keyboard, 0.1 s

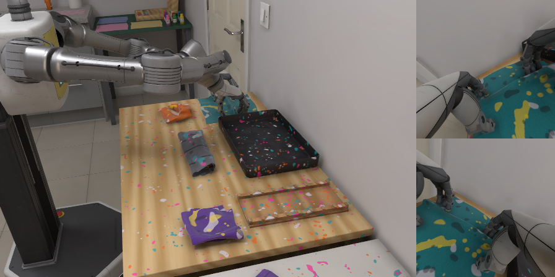R 65 610 1278, -2 99 16, 97 -2 22, 54, tips 13 18 134, 24 87 136, 7 89 135, -12 87 132. L 40 610 1425, 5 99 -15, -98 2 -22, 60, tips 13 -17 134, 24 -92 136, 6 -96 135, -12 -94 132. Base. Camera 1427, -2 49 87, 100 4 0

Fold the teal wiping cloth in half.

R> a1 z2 thumb 0 -2 1 ring 0 1 0 L> a1 s1 x13 thumb 0 -2 1 index 0 4 -1 middle 0 2 1 ring 0 3 0
